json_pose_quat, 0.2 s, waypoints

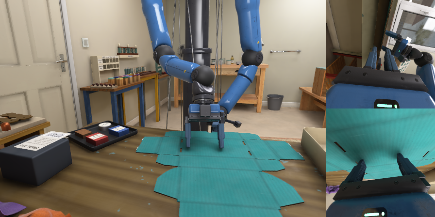R 540 98 20, 47 9 -88, -18 98 0, 90. L 351 128 1, 100 -5 0, 0 0 100, 24. Base. Camera 1119 135 288, -93 -27 -26, -27 96 -2
{"right": {"position": [0.540, 0.098, 0.020], "rotation": [0.244, -0.089, 0.965, 0.023], "gripper": 0.090}, "left": {"position": [0.351, 0.128, 0.001], "rotation": [0.513, 0.513, 0.488, 0.486], "gripper": 0.024}, "base": [0.000, 0.000, 0.000]}

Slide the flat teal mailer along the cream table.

{"right": {"position": [0.538, 0.097, 0.014], "rotation": [0.240, -0.089, 0.966, 0.024]}, "left": {"position": [0.352, 0.130, -0.001], "rotation": [0.512, 0.513, 0.488, 0.486]}, "base": [-0.001, 0.000, 0.000]}
